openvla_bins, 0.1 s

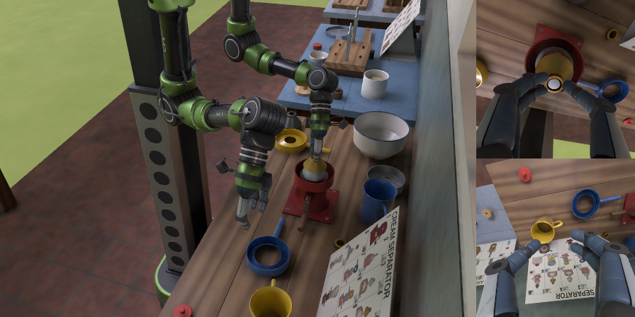R 32 128 955, 4 78 62, 42 -58 70, 45, tips 0 -32 145, 12 31 146, -12 30 147. L 250 -14 1331, 2 79 61, -14 61 -78, 21, tips 0 19 145, 12 -19 146, -12 -19 146. Base. Camera 1041, -3 -78 -62

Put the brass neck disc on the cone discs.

128 128 128 128 128 128 91 128 128 128 128 128 128 128 128 128 129 131 130 128 128 128 12 128 128 128 128 128 128 128 128 128 128 128 128
